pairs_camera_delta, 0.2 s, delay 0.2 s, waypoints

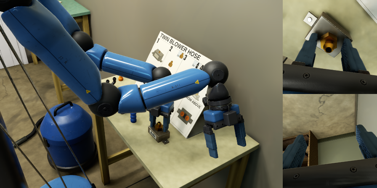R 255 158 823, 21 96 15, 90 -26 36, 94. L 72 126 1109, 1 83 56, 86 27 -42, 47. Camera 779, -1 -83 -56

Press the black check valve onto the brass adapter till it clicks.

R: position x=+1 y=+0 z=+0 | L: position x=-11 y=-47 z=-20 rotation rx=-2.1 ry=-6.9 rz=-3.7
